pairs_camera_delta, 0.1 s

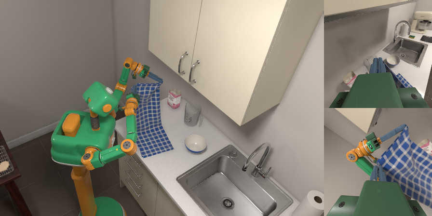R -166 -123 1798, 3 -64 77, 46 69 55, 3. L -10 -175 1870, 86 45 22, -17 67 -72, 2. Camera 1597, 7 -72 -69

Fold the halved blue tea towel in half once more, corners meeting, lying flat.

R: position x=-12 y=+14 z=+39 rotation rx=+0.9 ry=-2.8 rz=-0.3 grip=-3 | L: position x=-12 y=+15 z=+38 rotation rx=+0.7 ry=-2.0 rz=+3.2 grip=-2
